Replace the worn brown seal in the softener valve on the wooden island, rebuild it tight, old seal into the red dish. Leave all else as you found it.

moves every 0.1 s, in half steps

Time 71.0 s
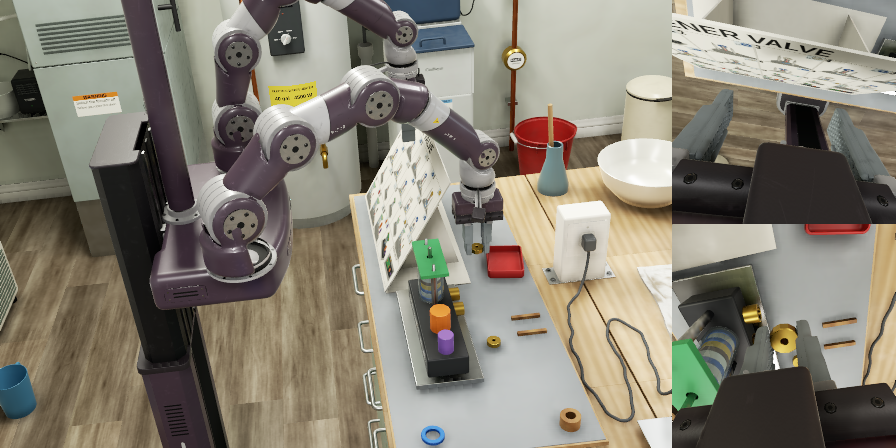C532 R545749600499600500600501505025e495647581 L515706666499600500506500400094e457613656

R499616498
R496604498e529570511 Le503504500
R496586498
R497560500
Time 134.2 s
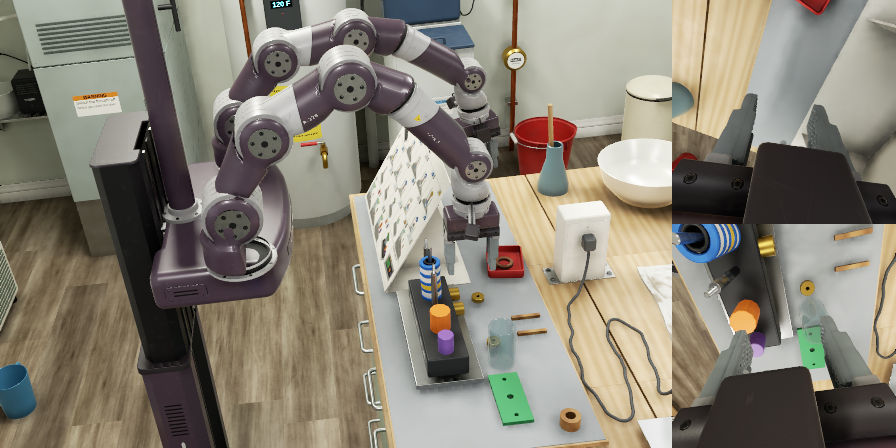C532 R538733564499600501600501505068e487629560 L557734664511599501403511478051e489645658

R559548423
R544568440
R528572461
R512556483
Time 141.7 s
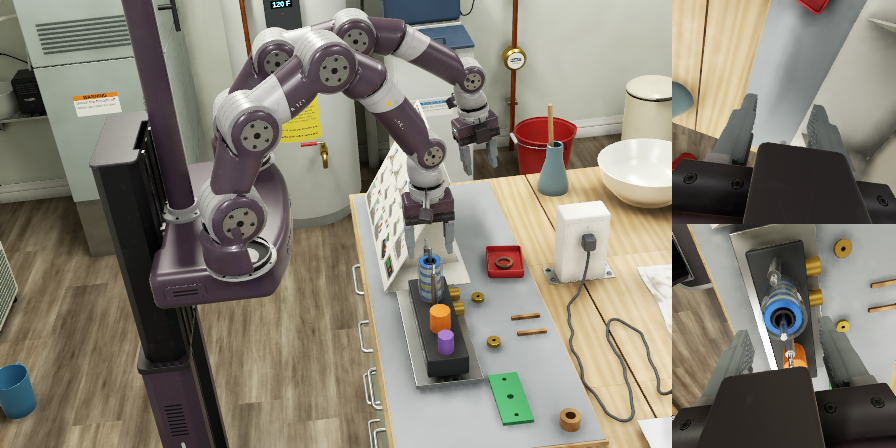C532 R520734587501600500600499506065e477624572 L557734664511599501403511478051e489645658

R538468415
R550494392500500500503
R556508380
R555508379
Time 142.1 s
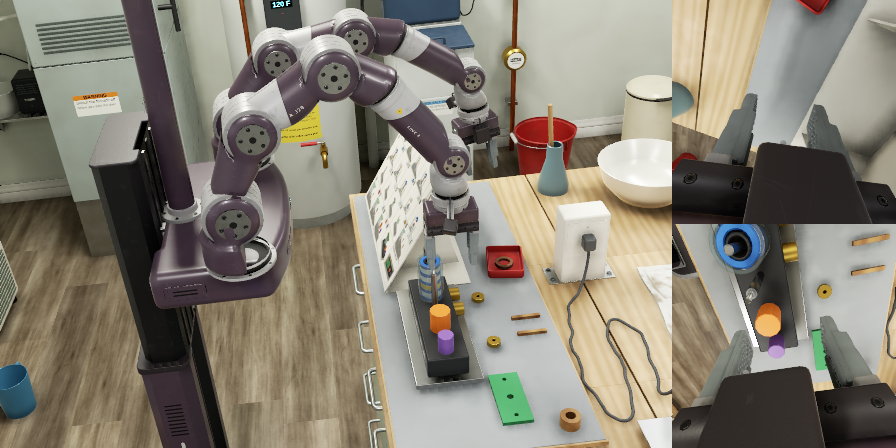C532 R530731566500600501600500506068e480624561 L557734664511599501403511478051e489645658

R553508380
R552510381
R551522384
R549538388
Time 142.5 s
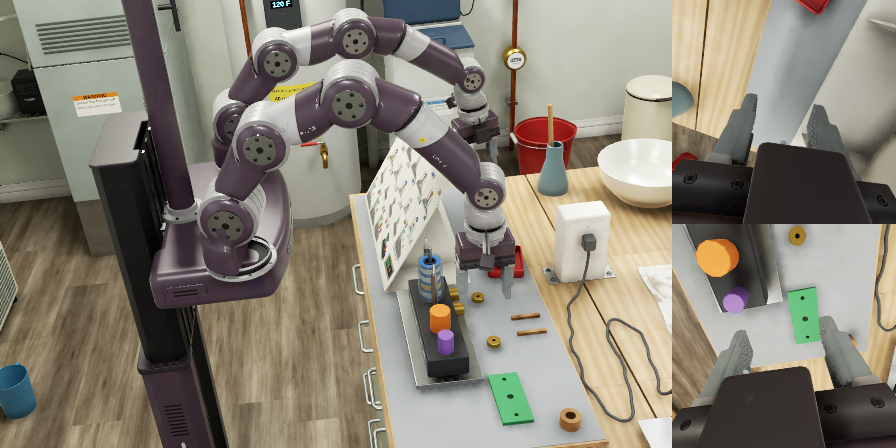C532 R539733545500600501600500506068e488631548 L557734664511599501403511478051e489644658

R543566406
R535592427
R518610455
R507612479
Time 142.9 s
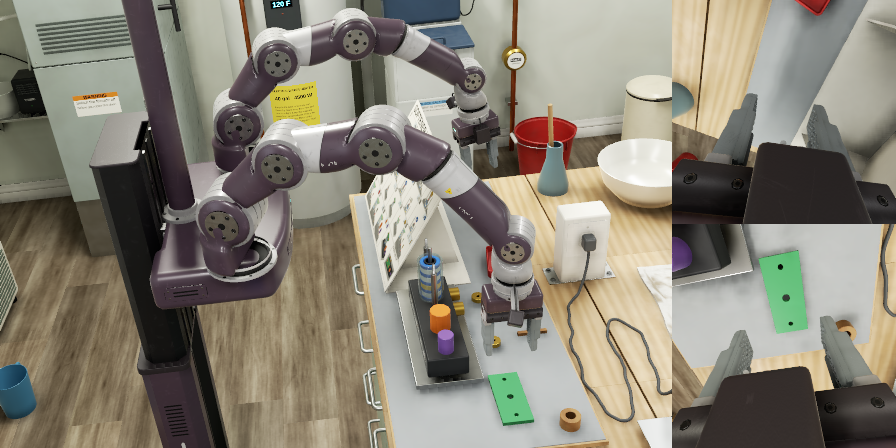C532 R548752526499600501600501506068e498648539 L557734664511599501403511478051e489644658

R501590494
R497558500
R497528502
hold
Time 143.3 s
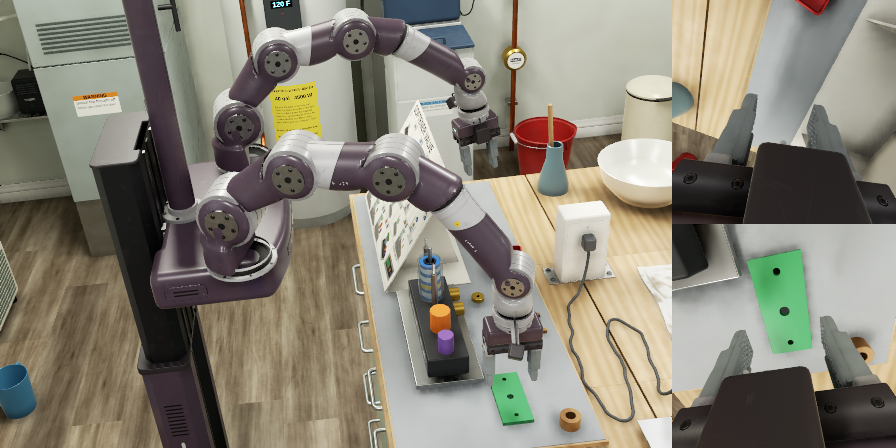C532 R548766525499600501600500506068e501658538 L557734664511599501403511478051e489644658

hold
R497498500499500498500
hold
hold
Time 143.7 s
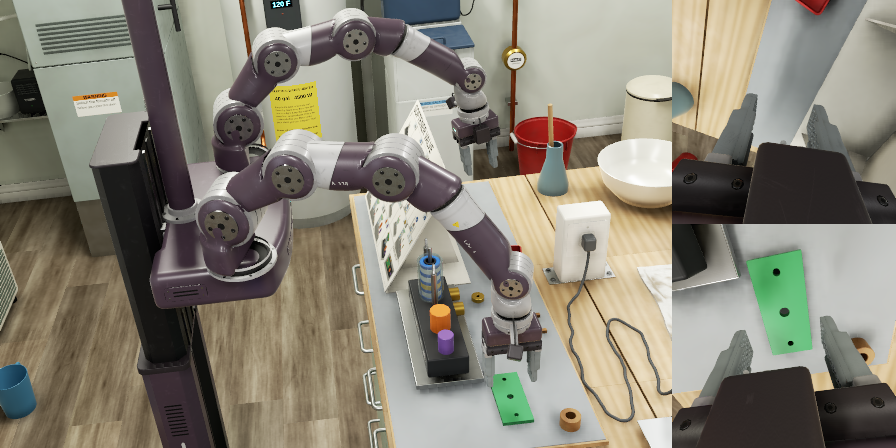C532 R548766525500600500600500506068e501658538 L557734664511599501403511478051e489644658

R498514501
R498532501
R497544502
R495548504
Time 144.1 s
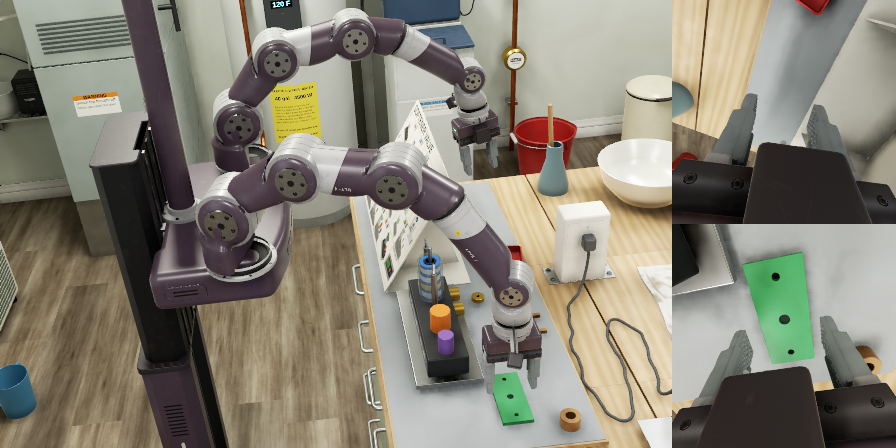C532 R548770525500600500600500506068e503662538 L557734664511599501403511478051e489644658

R497542502
R497530500
R497514500
hold
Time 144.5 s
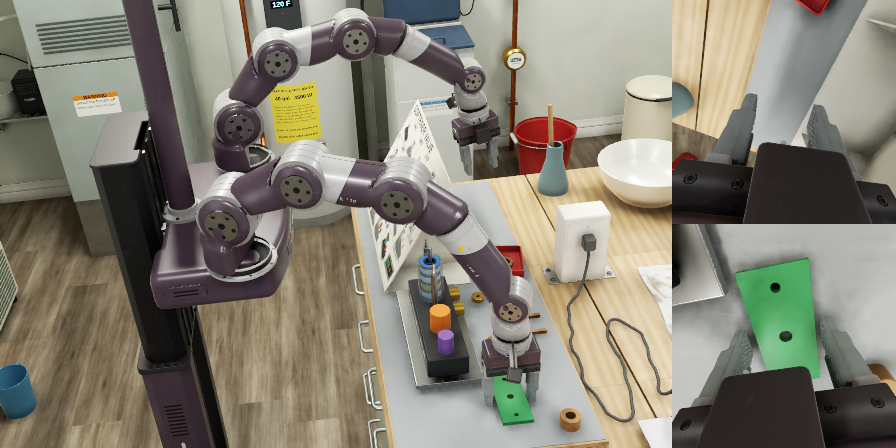C532 R548779525500600500600500506068e504668537 L557734664511599501403511478051e489644658

hold
hold
hold
R498498501500500500482
hold
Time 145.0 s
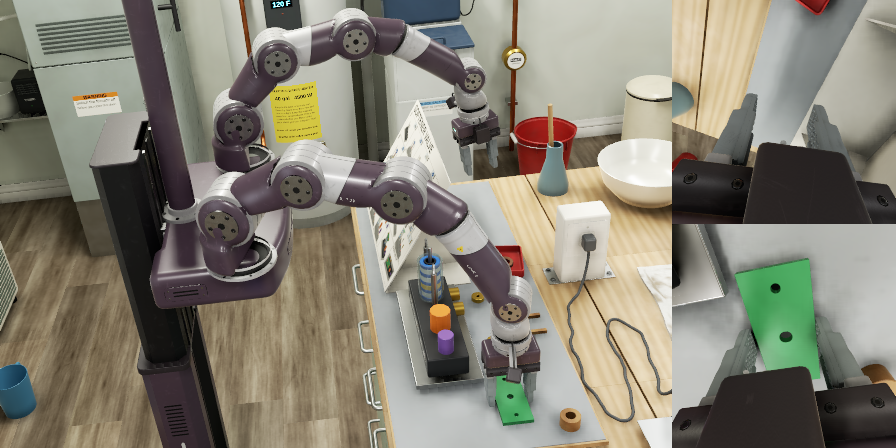C532 R548779526500600500600500506055e504668537 L557734664511599501403511478051e489644658

hold
hold
R497494500
R497482500500500500493
R498462501
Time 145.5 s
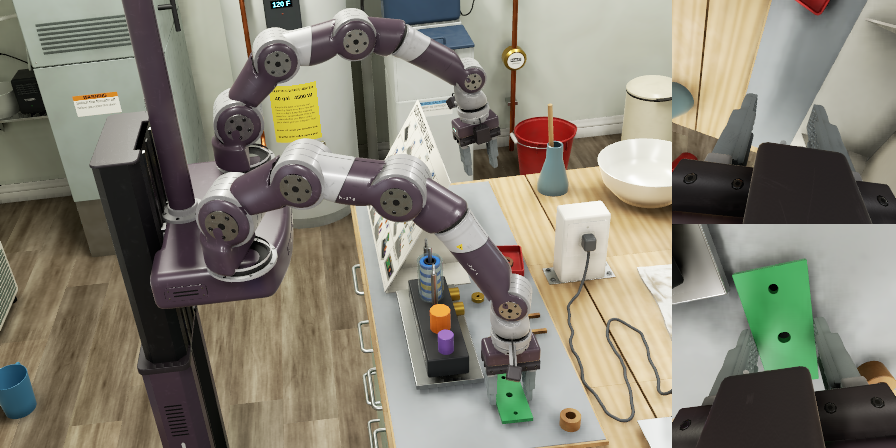C532 R548777525500600500600500506056e504667537 L557734664511599501403511478051e489644658

R498428501
R497398502
R496382501
R495376504
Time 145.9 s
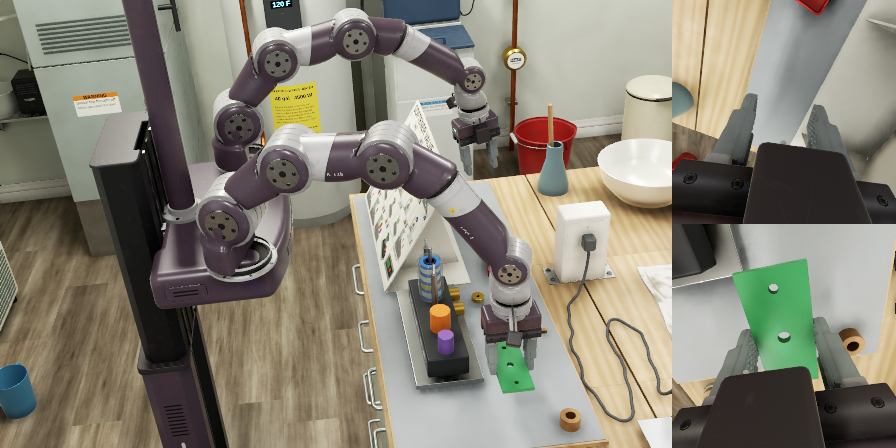C532 R548759526501600500600499505056e499652539 L557734664511599501403511478051e489644658

R493378513
R487384528
R470408556
R457434584
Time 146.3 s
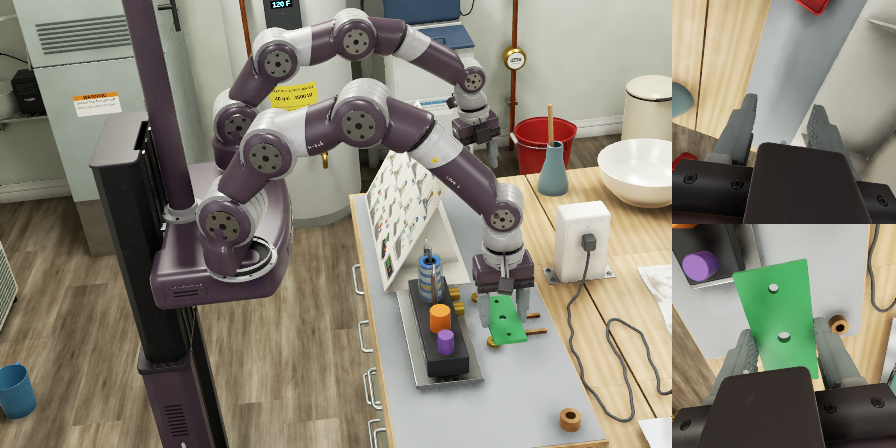C532 R544735534501600500600499505056e491635544 L557734664511599501403511478051e489645658

R449462603
R447482610
R446492613
R446494613
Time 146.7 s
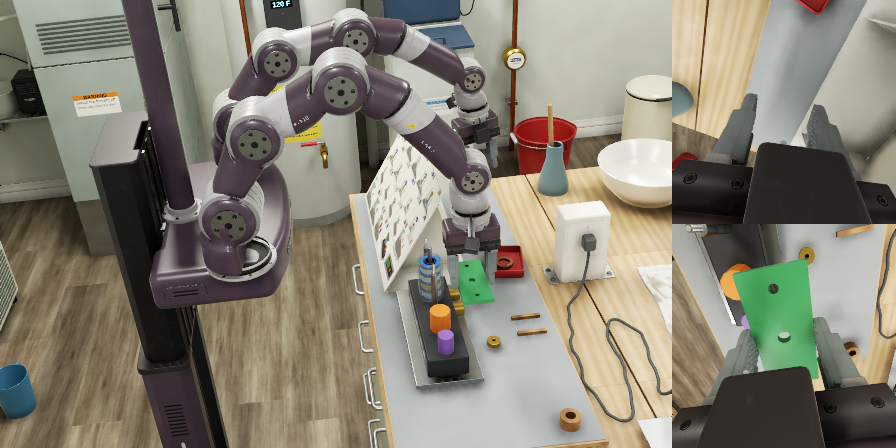C532 R535731554501600499600499505056e483627555 L557734664511599501403511478051e489645658

R443494613
R443494613
R445494609
R449494601
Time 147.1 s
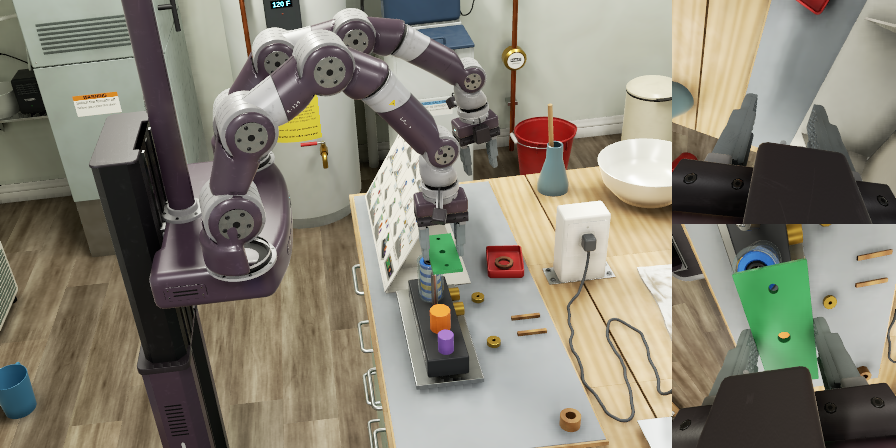C532 R523730579501600499600499505056e477623567 L557734664511599501403511478051e489645658

R461496576
R474498548
R487498523
hold
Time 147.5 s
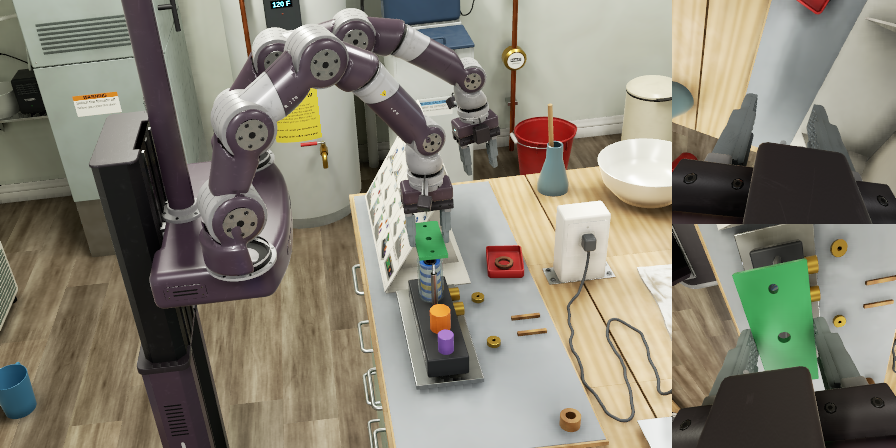C532 R519730589501600500600499506056e474622572 L557734664511599501403511478051e489645658

R497498500
hold
R497500500
R499512498
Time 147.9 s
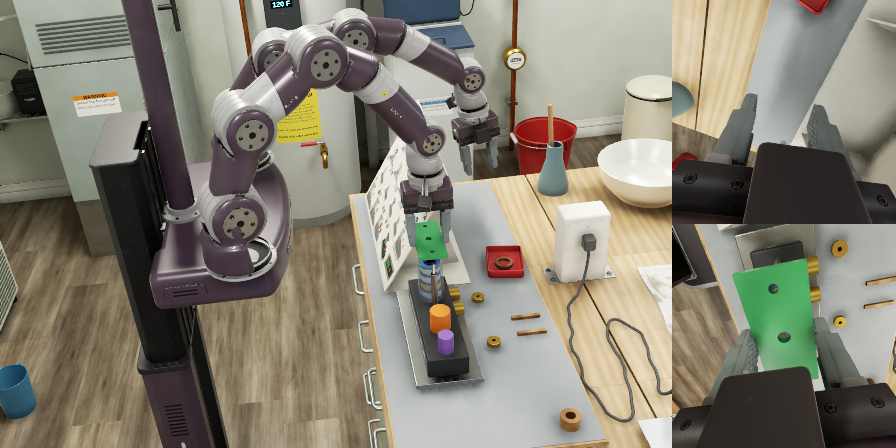C532 R519730589500600500600500506056e474622572 L557734664511599501403511478051e489645658

R499526498
R498530497
R499526498500502500500
R499522498
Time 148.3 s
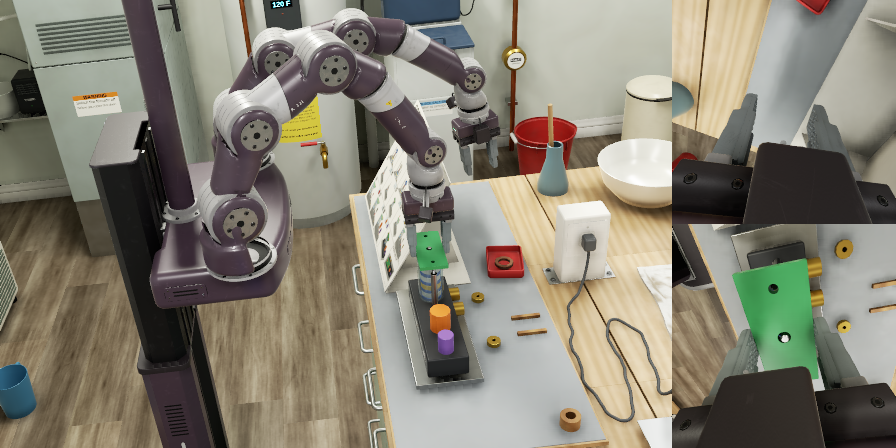C532 R519736588500600500600500505056e477625573 L557734664511599501403511478051e489645658

R499522498500500500500
R499520498
R496518498
R497510500
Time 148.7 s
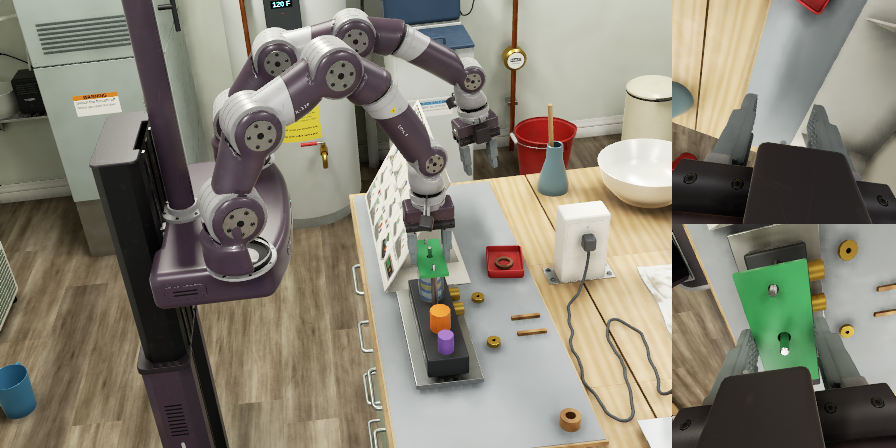C532 R519741588500600500600500505056e479628574 L557734664511599501403511478051e489645658

hold
hold
R496500498500500500513
hold
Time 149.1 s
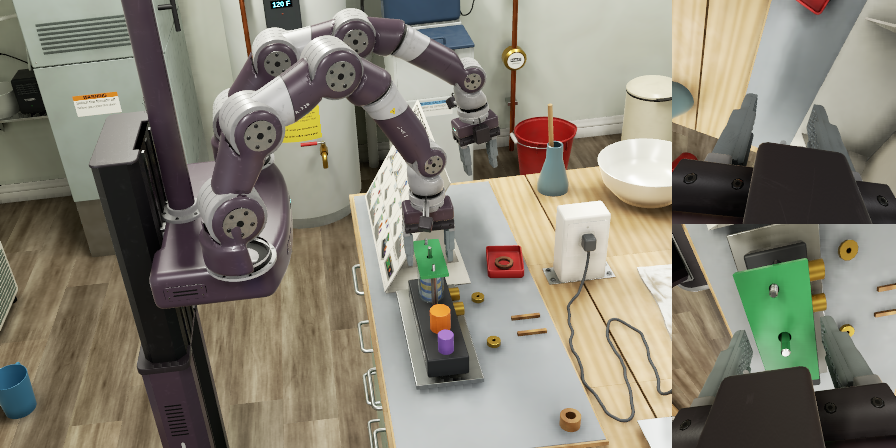C532 R519741588500600500600500505069e479628574 L557734664511599501403511478051e489645658

hold
hold
R499490498
R499474498
R508454504500500500495
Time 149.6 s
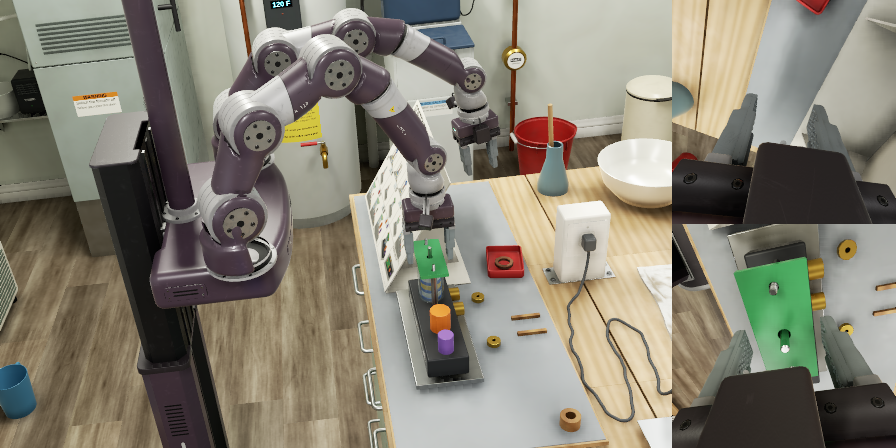C532 R519739588500600500600500505069e478627574 L557734664511599501403511478051e489645658

R523438513
R550446525500500500487
R582472537
R597512543501500502489
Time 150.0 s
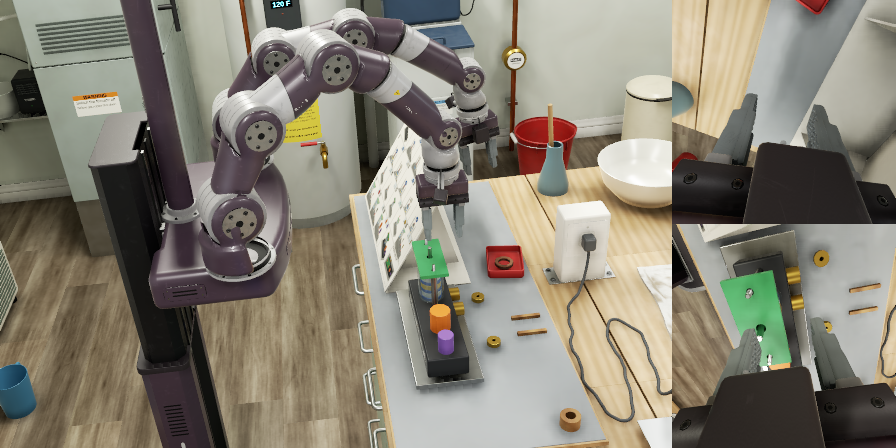C532 R530729593500600500600500505051e480627575 L557734664511599501403511478051e489645658

R590552541
R566584530
R536606517
R513614507
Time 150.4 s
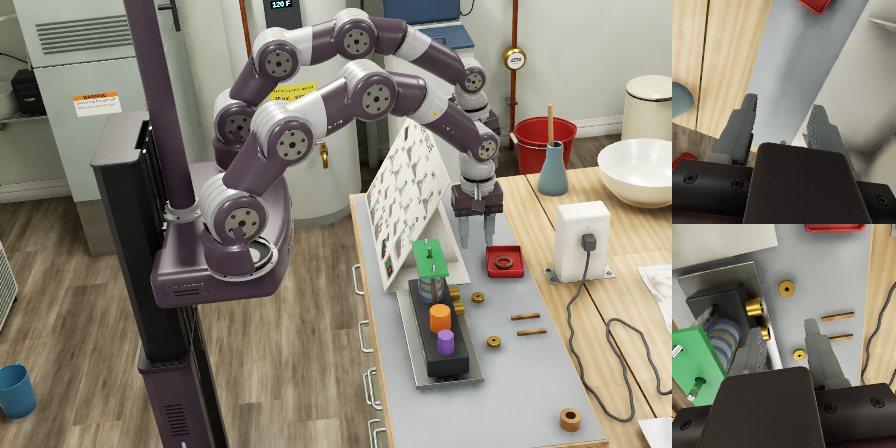C532 R545745599498600500600502505040e494644580 L557734664511599501403511478051e489644658

R500614500
R499598498
R499570498
R499538498
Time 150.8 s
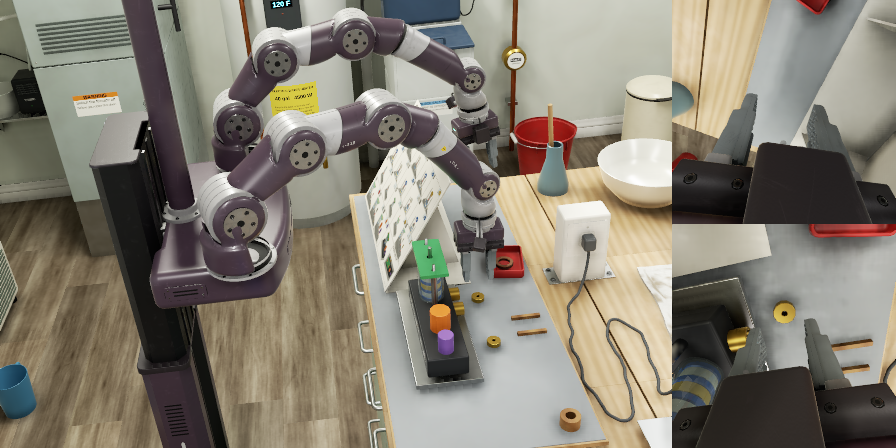C532 R545763600499600500600501505040e499658582 L557734664511599501403511478051e489644658

R496516498
hold
hold
hold
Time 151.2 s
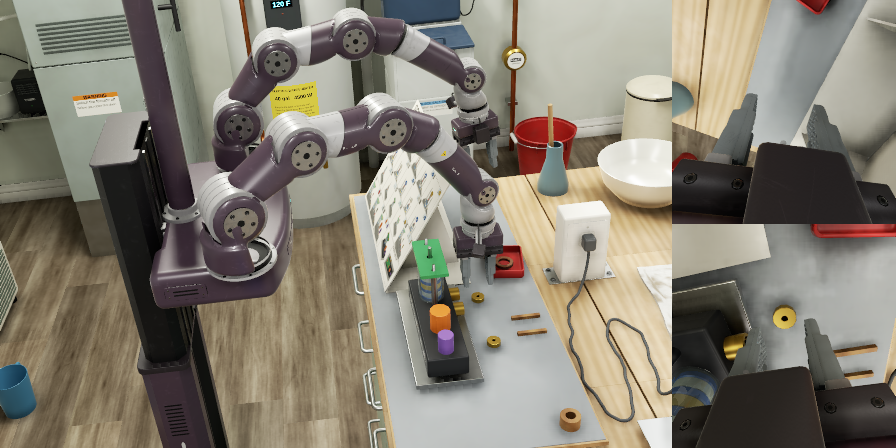C532 R545767600500600500600500505040e499659583 L557734664511599501403511478051e489644658

R499514498
R499530498
R498540497
R498540497499500498500
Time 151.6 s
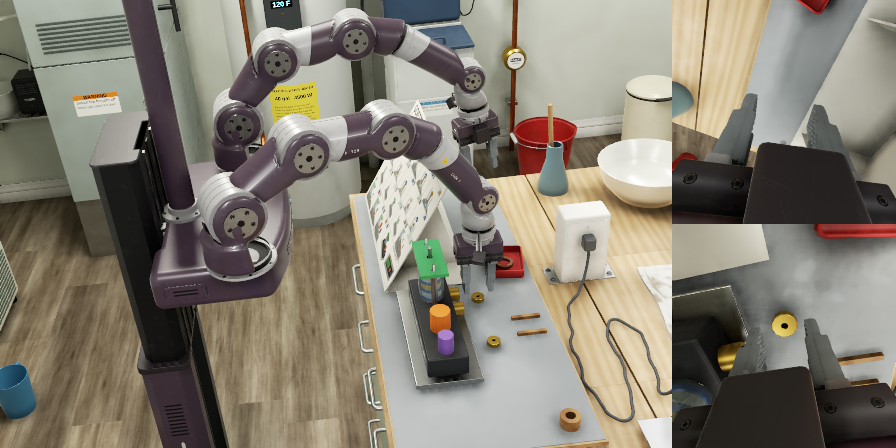C532 R545772600499600500600501505040e500664583 L557734664511599501403511478051e489644658

R496534498
R497526500
R497514500
hold
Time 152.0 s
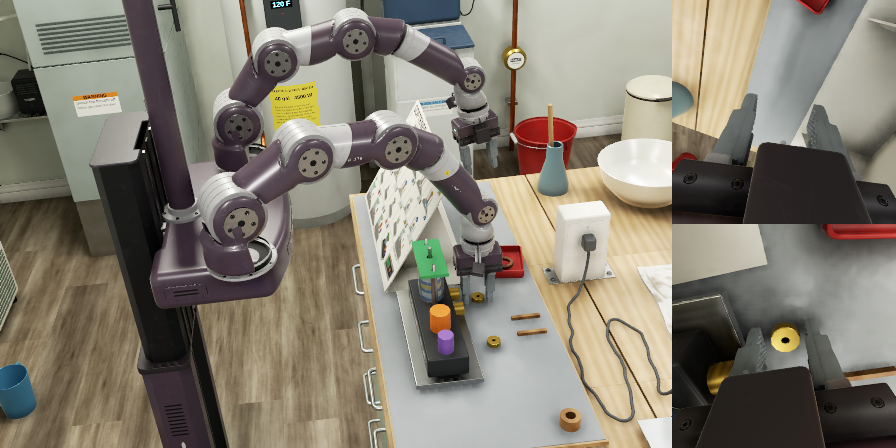C532 R545778600500600499600500505040e501669584 L557734664511599501403511478051e489644658

hold
hold
R499498498500500500479
hold
hold
